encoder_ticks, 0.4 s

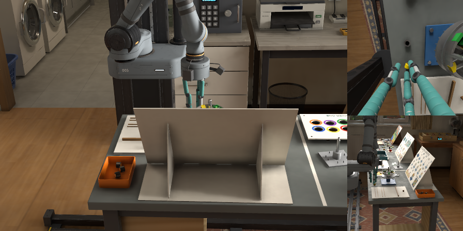R joints 4 -83 25 136 -6 21 125, 268 246 836, 1 0 -100, 77 63 0, 28. Torso joints 719. Base. Camera 1819 334 1593, -89 -10 -45, -9 100 -4
2094,1103,2336,3598,1976,2290,3473,28,719,0,0,2048

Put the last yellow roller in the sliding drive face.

2101,1098,2362,3599,1991,2255,3475,28,720,0,0,2048
